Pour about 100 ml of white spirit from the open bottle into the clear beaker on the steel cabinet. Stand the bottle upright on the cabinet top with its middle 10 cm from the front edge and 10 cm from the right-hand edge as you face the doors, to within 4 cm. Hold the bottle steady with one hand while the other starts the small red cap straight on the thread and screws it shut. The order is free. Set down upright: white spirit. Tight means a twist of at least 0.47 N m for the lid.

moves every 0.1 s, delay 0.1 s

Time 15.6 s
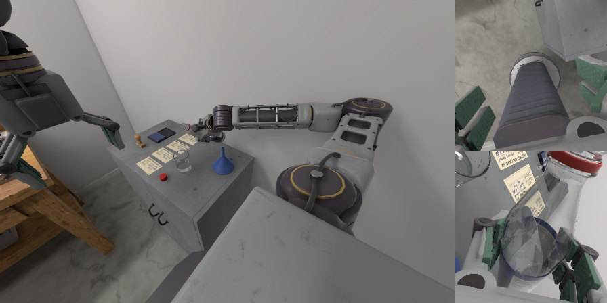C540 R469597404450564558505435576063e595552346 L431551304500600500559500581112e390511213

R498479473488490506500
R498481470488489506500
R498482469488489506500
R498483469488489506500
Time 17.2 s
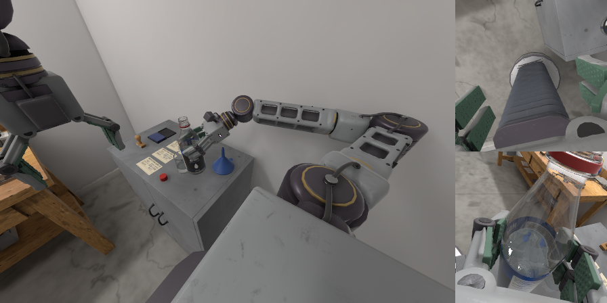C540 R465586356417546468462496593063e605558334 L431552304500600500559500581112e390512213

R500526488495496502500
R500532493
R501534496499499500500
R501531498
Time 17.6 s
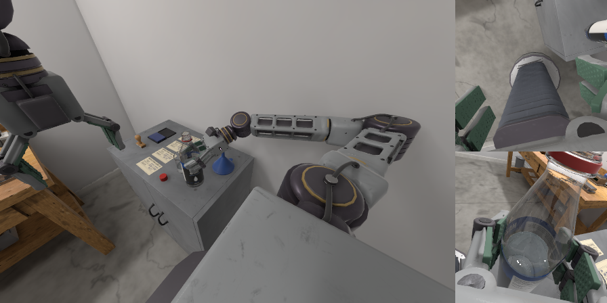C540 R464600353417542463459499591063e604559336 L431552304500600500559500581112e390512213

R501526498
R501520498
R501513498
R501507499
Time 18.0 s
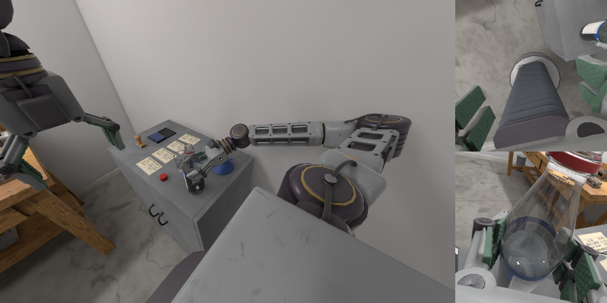C540 R464610353418542462458500591063e602559338 L431552304500600500559500581112e390512213

R501503499
hold
hold
R500498499
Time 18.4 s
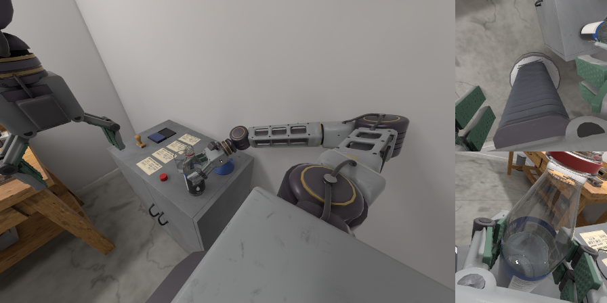C540 R464611353417542463459500591063e602559338 L431552304500600500559500581112e390512213

hold
hold
hold
hold
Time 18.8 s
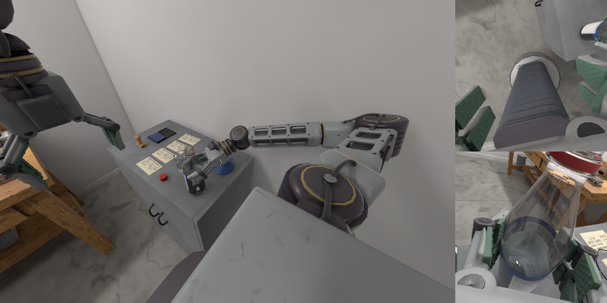C540 R464611353418542462458500591063e602559338 L431552304500600500559500581112e390512213

hold
hold
hold
hold
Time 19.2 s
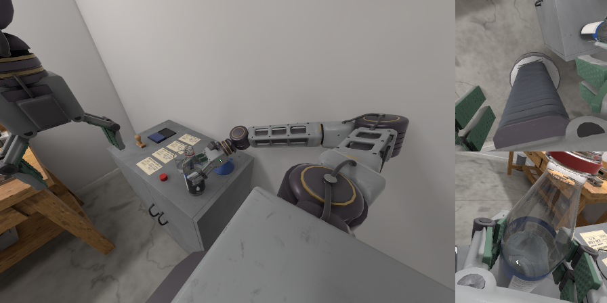C540 R464611353418542462458500591063e602559338 L431552304500600500559500581112e390512213

hold
hold
hold
R500498498500500500510
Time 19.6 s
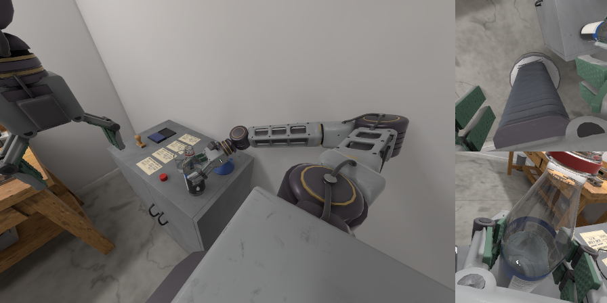C540 R464611353418542462458500591063e602559338 L431552304500600500559500581112e390512213

hold
R500498498500500500516
R501499499
R502500499501500500517
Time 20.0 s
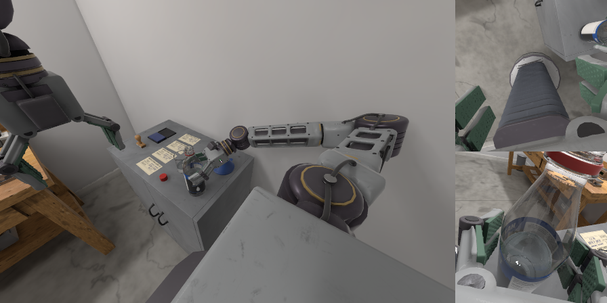C540 R464611353418542462458500591080e602559338 L431552304500600500559500581112e390512213

R506498501
R512494503500500500520
R518488507
R522482510500500500507
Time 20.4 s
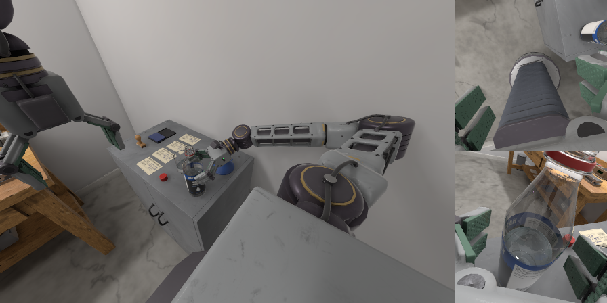C540 R469609355418542463459500591108e605559334 L431552304500600500559500581112e390512213

R521475514
R515467517
R503459518
R491453518
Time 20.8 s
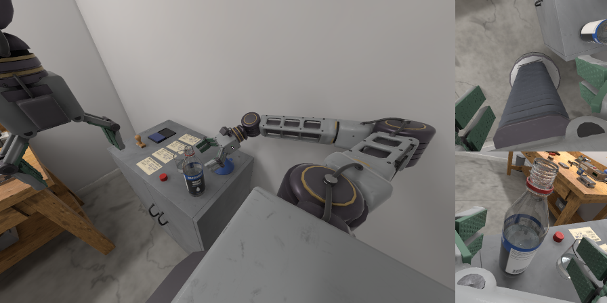C540 R475596363417543463459500591111e607559331 L431552304500600500559500581112e390512213

R480449518 L501501500502502500500
R473448518500500501496 L502503501504504501500
R468458514501500500500 L504506504508508502500
R466473510501499500490 L507509507511512502500
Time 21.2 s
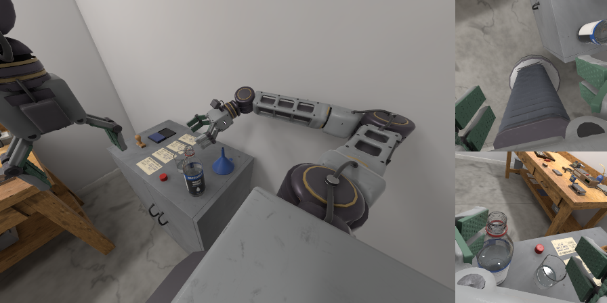C540 R465576371418543463458500591107e599558342 L432554305499600506564496577112e389513212

R463494505501499499500 L509514510515516503500
R460513501502499499487 L511518514519519504500
R457530496502499498500 L512519515521522504500
R456542492503499498484 L513520516521523504500
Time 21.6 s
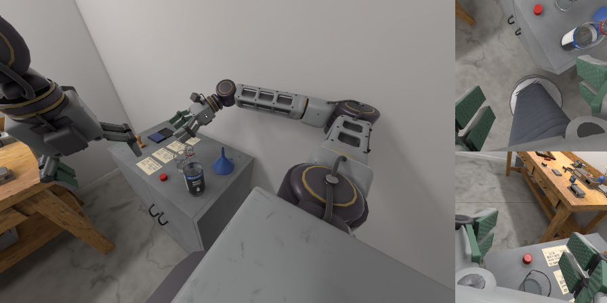C540 R447579372420546461456499590088e586556354 L437561312499595531583483553112e384519208

R455548491503499498500 L513520516522523504500
R456549491503499497487 L513521516522523505500e486524489
R460546492505498496500 L513521516522523505500e487527490
R466543493507497494495e457503519 L514520516522524504500e487531491
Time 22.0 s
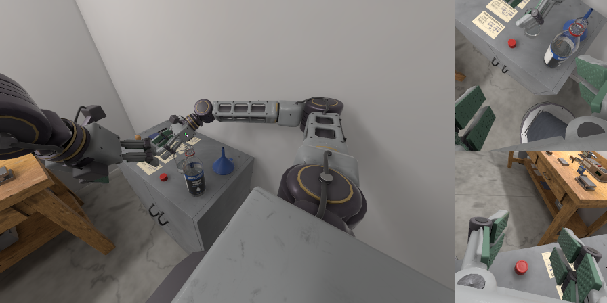C540 R428600369423551461453497588067e569558364 L443571319509581558596479515112e378529204

R475537495510494490500 L514521516522524504500
R483529496513492487500 L514520515523523504500
R494523497516489483500 L514522515522523504500
R501516499519487480500 L514522515521522504500
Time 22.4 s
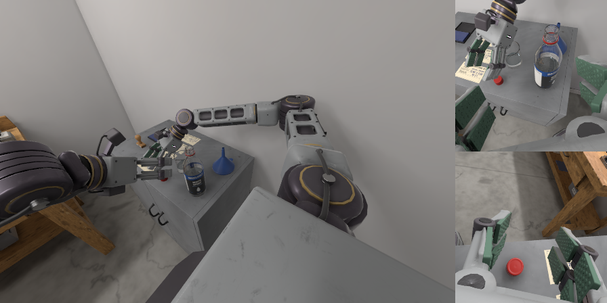C540 R420614368440571463441492581063e553557369 L449580327528560575596486475112e374544201

R505513502520486478500 L512526514518519503500
R507512502521486478500e458485505 L511530513515515503500
R507512502521486478500e459484503 L510533513511511502500
R507510502520486479500e458485501 L509535512507507501500e504517516
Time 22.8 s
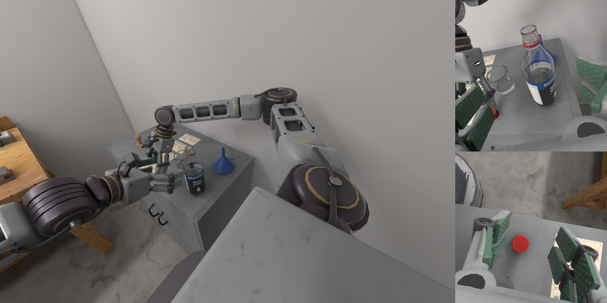C540 R422620370472594479423491564063e538552371 L454592333544544578587498451112e374556204

R507509501517487481500 L507533509e505511515
R506507500514490484500 L505529507501501500500e505507514
R504504500510493489500 L504520504e503504509
R503502499506495493500 L503512502e503500508
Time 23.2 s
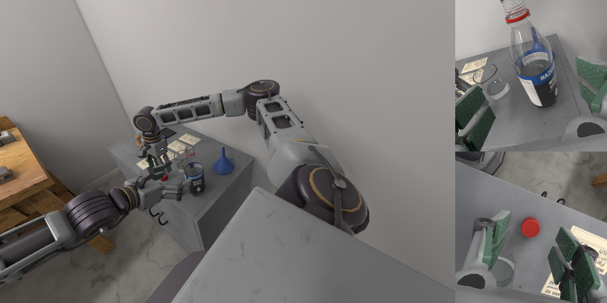C540 R424623371497600497414499550063e526547370 L456605337547542578586500448112e376560209

Le502500505
R501499498502499499500
R501498499501500500500 L500499498
hold
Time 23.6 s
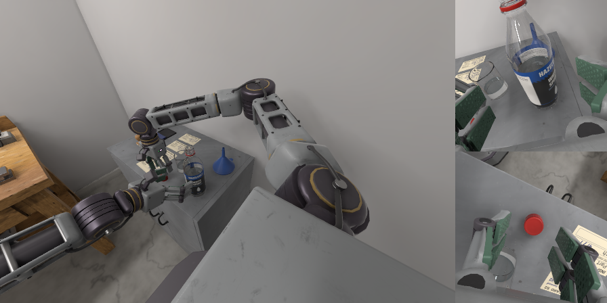C540 R425623371500600500412500548063e524547370 L457606338547542578586500449112e376561209

hold
R500499498
L501498498
R500499497 L501497497
